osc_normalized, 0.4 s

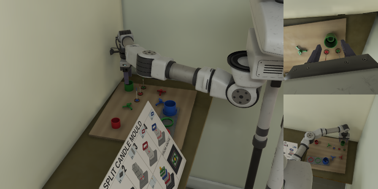R 743 -438 80, 0 0 -100, 0 -100 0, 63. Base. Camera 392 994 988, 16 -81 -57, -98 -17 -4

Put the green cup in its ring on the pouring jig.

[-0.005, 0.003, -0.212, 0.000, 0.000, 0.000, -0.15, 0.000, 0.000, 0.000]
